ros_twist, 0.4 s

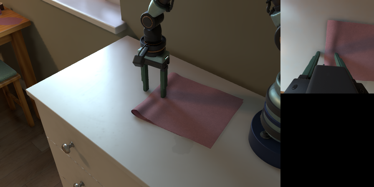R 313 -216 964, 0 0 -100, -82 57 0, 50. Camera 334 549 1573, 2 -78 -63, -100 1 -5

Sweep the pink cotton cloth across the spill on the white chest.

twist: {linear: {x: 0.000, y: -0.001, z: 0.001}, angular: {x: 0.00, y: 0.00, z: 0.00}}
gripper: {position: 0.010}
